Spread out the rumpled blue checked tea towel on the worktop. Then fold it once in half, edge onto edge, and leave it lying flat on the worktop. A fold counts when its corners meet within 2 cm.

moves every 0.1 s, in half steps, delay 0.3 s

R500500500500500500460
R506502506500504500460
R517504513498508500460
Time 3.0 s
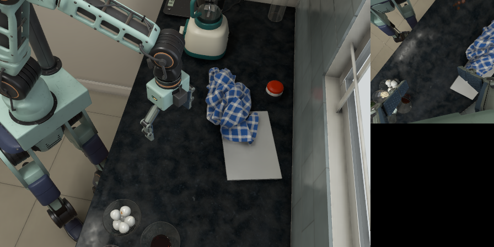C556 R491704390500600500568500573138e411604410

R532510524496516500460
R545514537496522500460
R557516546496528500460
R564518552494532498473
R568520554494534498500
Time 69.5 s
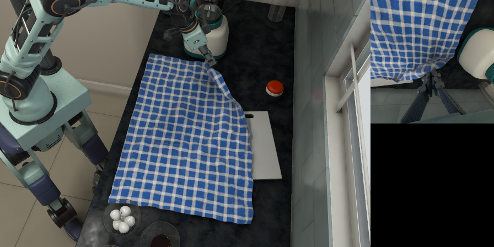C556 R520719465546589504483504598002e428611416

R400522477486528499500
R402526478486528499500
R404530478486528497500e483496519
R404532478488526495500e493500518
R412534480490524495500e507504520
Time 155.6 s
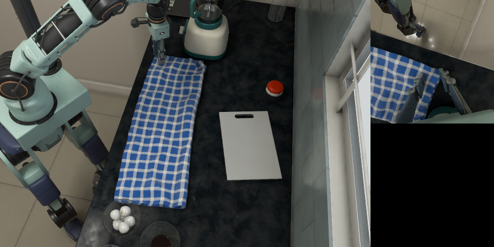C556 R478750501500600499462501593042e450632434

R503506492
R502506494500500500497
hold
R500506498500500500497
hold
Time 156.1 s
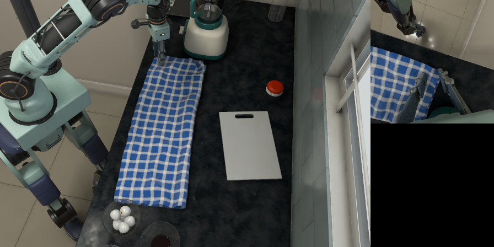C556 R479750500500600500462500593034e450632433

R500504498
R500492498
R500478498498498502500
R504456494500496500500e493486480
R507440485500494500500
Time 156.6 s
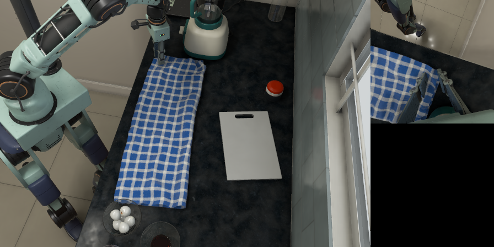C556 R479750500500600500462500593031e450631433

R519448459500494500500
R532464438500492502500
R535476431500494502500
R530482438500494500500
R521490454
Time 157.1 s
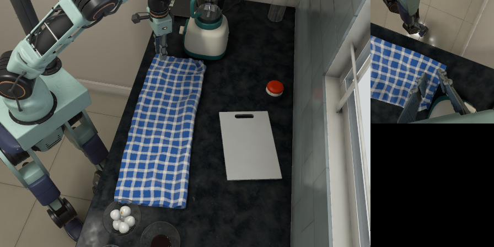C556 R483738492500600500457500590031e446626424

R516494469500498500500
R509496483
hold
hold
R500502502
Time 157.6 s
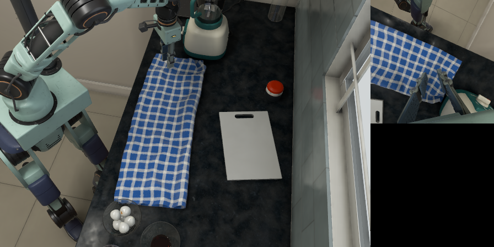C556 R488734480500600500454500589031e444624416

hold
hold
R501500492500494500469
R503500480500488500500
R502502468500482500500
R503502458500474500500
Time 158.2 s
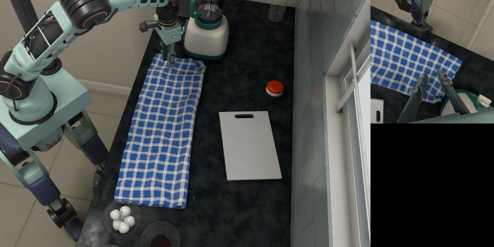C556 R488734480500600500454500589031e444624416

R505504450500468498500
R506504445500466498500e495502454
R504502446498466500500
R506504441498466500500
R504504444500466500500
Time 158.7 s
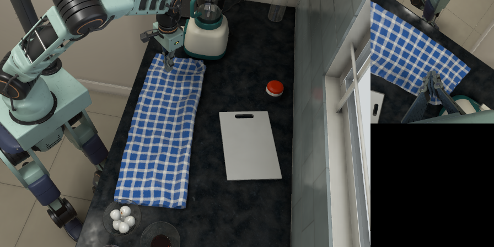C556 R489735469501600500435500576000e443623406

R506504443500464500500
R506504443498464498500
R506504443498466498500
R504504446498466500500
R505506448500466500500
